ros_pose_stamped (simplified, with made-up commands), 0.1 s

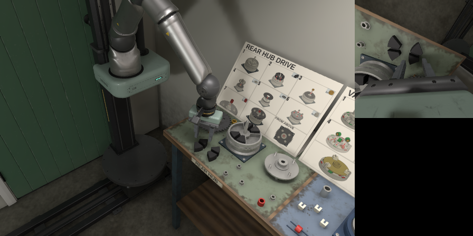R 565 19 850, 0 0 -100, -88 -48 0, 43. Base. Camera 1063 -514 1559, -59 48 -65, 62 78 1
pose: {position: {x: 0.5650, y: 0.0187, z: 0.8503}, orientation: {x: -0.861, y: 0.509, z: -0.002, w: 0.002}}
gripper: {position: 0.0432}
base: {forward: 0.0000, left: 0.0000, turn_left: 0.000}

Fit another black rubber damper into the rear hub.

pose: {position: {x: 0.5650, y: 0.0187, z: 0.8472}, orientation: {x: -0.860, y: 0.511, z: -0.002, w: 0.002}}
